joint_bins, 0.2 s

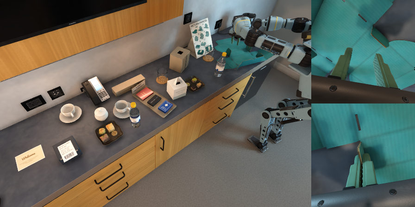R joints 107 -4 -96 33 98 -83 46, 616 -23 52, -15 8 -99, 17 98 6, 2. L joints 118 26 -97 59 105 -84 -40, 630 191 147, -10 -17 -98, 95 29 -14, 40. Torso joints 397. Base. Camera -323 1529 1082, 56 -32 -76, -49 -87 0

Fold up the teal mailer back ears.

133 147 120 179 112 146 163 0 133 129 116 130 129 125 200 92 129 128 128 128
